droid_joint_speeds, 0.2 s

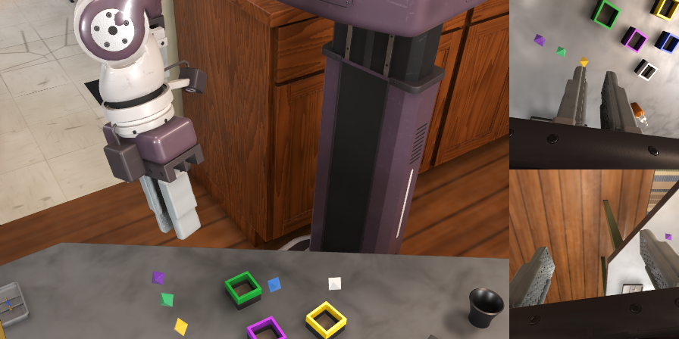R joints -26 22 34 90 0 34 26, 413 -18 203, 0 0 -100, 0 100 0, 94. L joints -6 53 6 87 -24 40 32, 510 199 144, -4 27 -96, -10 96 27, 20. Torso joints 860. Camera 749 583 566, -53 -58 -62, -73 68 0

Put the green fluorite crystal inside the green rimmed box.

[0.00, 0.00, 0.00, 0.00, 0.00, 0.00, 0.00, 0.00, -0.31, 0.73, -0.08, -0.76, -0.15, 0.29, 0.47, 0.79, 0.000]
